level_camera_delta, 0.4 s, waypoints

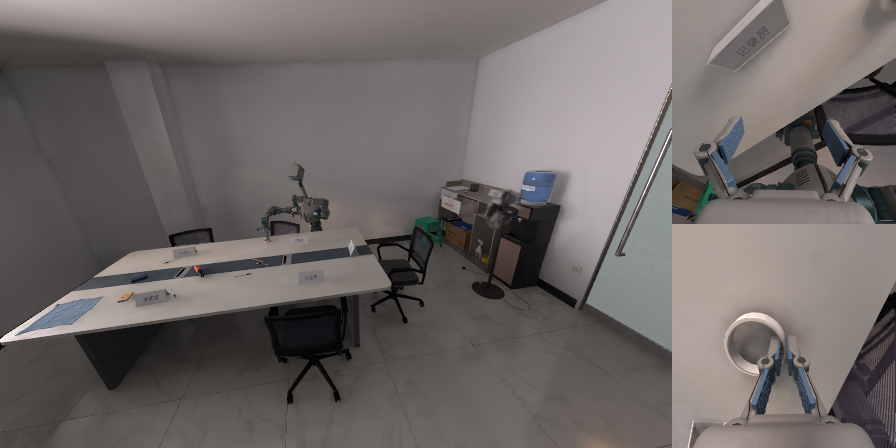R -816 1001 2270, 0 100 1, -25 0 97, 6. L -470 785 2289, 0 100 0, -85 0 52, 96. Base. Camera 1026, -2 36 93, 100 6 0

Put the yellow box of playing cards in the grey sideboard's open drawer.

R508395526500527500495 L500499500500500500500 B500500500
